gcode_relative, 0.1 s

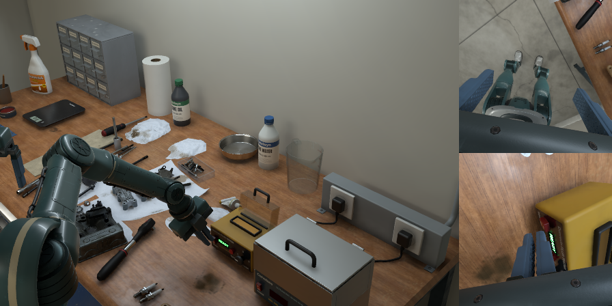R 548 -442 66, 18 -40 -90, 66 -63 42, 5. L 352 -10 389, 0 0 -100, 0 -100 0, 110. Camera -593 -571 1016, 86 5 -51, 4 -100 -3

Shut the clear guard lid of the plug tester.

T1 G91 G1 X2.1 Y-5.8 Z20.2 A-0.9 B-0.1 C-0.2 S15.0
